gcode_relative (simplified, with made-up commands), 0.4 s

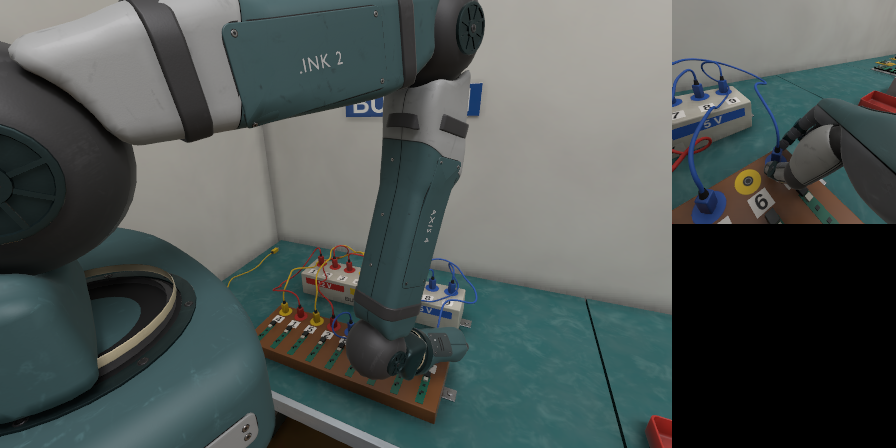R 499 -20 48, 45 39 -81, 73 -68 8, 10, tips 17 29 124, 15 66 125, 7 44 65. Base. Camera 62 -236 508, 64 66 -39, 70 -71 -6

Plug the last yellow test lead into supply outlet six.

G91 G1 X-5.7 Y-5.0 Z18.1 A0.0 B0.0 C-0.5 S12.9
M100 (index) 0.0 -2.7 0.1
M100 (middle) -1.0 -0.1 3.5
